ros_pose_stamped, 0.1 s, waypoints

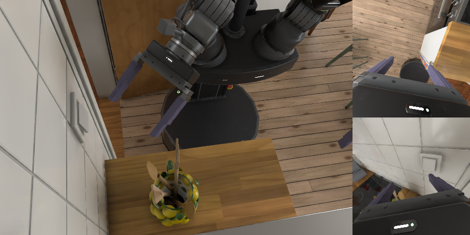R 488 -425 1277, 54 -68 -50, -78 -63 0, 110. L 549 199 1067, 0 0 -100, 0 -100 0, 110. Camera 792 -417 1834, -45 12 -89, 16 99 5
right_pose: {position: {x: 0.4884, y: -0.4246, z: 1.2768}, orientation: {x: 0.780, y: -0.374, z: 0.452, w: 0.216}}
right_gripper: {position: 0.1100}
left_pose: {position: {x: 0.5488, y: 0.1988, z: 1.0674}, orientation: {x: -1.000, y: 0.000, z: 0.000, w: 0.000}}
left_gripper: {position: 0.1100}

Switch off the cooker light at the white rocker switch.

right_pose: {position: {x: 0.5116, y: -0.4575, z: 1.2483}, orientation: {x: 0.780, y: -0.374, z: 0.452, w: 0.216}}
left_pose: {position: {x: 0.5491, y: 0.1985, z: 1.0673}, orientation: {x: -1.000, y: 0.000, z: 0.000, w: 0.000}}
